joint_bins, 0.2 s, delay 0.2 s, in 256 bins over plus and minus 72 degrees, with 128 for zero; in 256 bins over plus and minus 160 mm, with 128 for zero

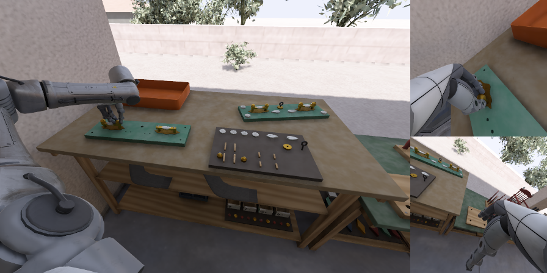R joints 16 136 -14 127 109 -36 36, 501 -451 254, 0 0 -100, 100 0 0, 104, tips 9 -10 133, 25 112 135, 7 113 135, -11 113 131. L joints 44 97 -56 101 67 -96 127, 484 713 65, 0 0 -100, 31 -95 0, 13, tips 16 -35 134, 25 -63 135, 7 -64 135, -11 -43 66. Torso joints 572. Base. Head 29 39. Camera 128 43 482, 68 38 -63, 49 -87 0

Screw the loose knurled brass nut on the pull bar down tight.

128 128 128 128 128 128 128 255 128 128 128 128 128 128 128 128 128 128 128 128 121 138 126 135 122 154 107 1 128 128 128 128 128 128 128 128 128 128 128 127 128 128 128 128 128 128
